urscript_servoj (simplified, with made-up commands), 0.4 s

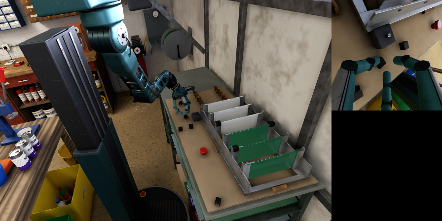R joints -72 20 68 -34 -76 -166, 305 316 63, 21 -54 -82, -66 -70 29, 33, tips 0 -25 152, 22 12 153, -21 12 152. Torso joints 829. Base. Camera 307 -666 766, -10 82 -57, 99 3 -14
servoj([-1.2490, 0.3528, 1.1886, -0.5941, -1.3253, -2.8928])
rq_move(199)
set_thumb([0.000, -0.025, 0.152])
set_index([0.022, 0.012, 0.153])
set_middle([-0.021, 0.012, 0.152])
set_torso([0.829])
set_base([0.000, 0.000, 0.0000])

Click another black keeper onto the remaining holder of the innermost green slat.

servoj([-1.2467, 0.3555, 1.1580, -0.5955, -1.2985, -2.8775])
rq_move(198)
set_thumb([0.000, -0.024, 0.152])
set_index([0.021, 0.012, 0.153])
set_base([0.000, 0.000, 0.0001])
